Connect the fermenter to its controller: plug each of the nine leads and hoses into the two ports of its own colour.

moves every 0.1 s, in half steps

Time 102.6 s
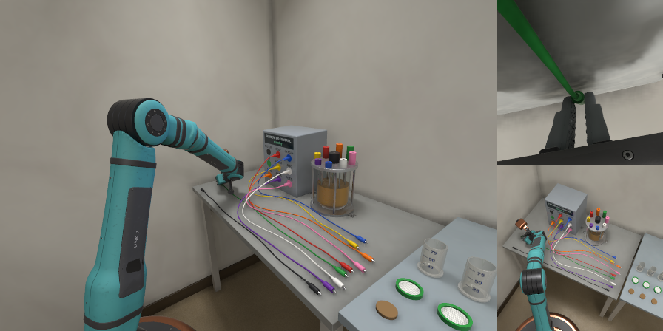C518 R451619546456556570415500447012

R513418494494510500500
R524420491487520500500
R534432488481528499500
R542444486477534499500
R545452485477538499500
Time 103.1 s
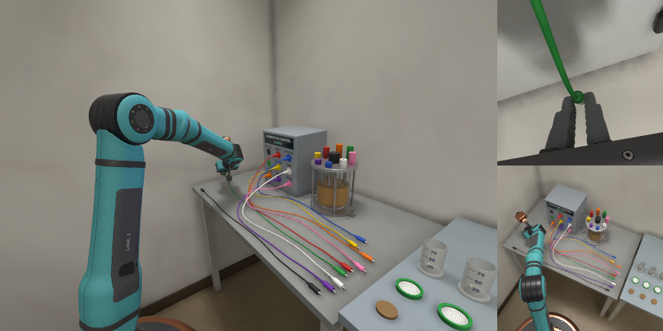C518 R457604544467564569408494461012

R545456485480540495500
R545458483482540495500
R543464483484540494500
R543466483486542494500
R543468483490542493500
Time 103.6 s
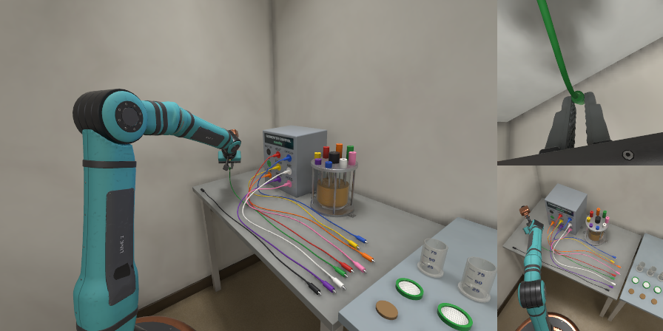C518 R467596540490575566401493492012

R545470483491544490500
R545474485493544490500
R544476485495544489500
R543478483499544490500
R543480483501544489500
